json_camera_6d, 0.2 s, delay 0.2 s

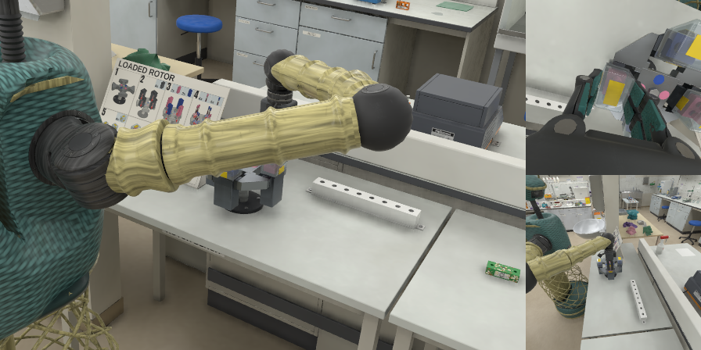R 31 -57 1622, -7 88 46, -86 -28 42, 46. Base. Camera 881, 7 -88 -46
{"arm": {"position": [0.031, -0.057, 1.622], "rotation": [-0.500, 0.372, -0.782, -0.863, -0.284, 0.417], "gripper": 0.046}, "base": [0.000, 0.000, 0.000]}

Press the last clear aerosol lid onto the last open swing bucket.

{"arm": {"position": [0.030, -0.046, 1.628], "rotation": [-0.509, 0.372, -0.776, -0.858, -0.294, 0.421], "gripper": 0.038}, "base": [0.000, 0.000, 0.000]}
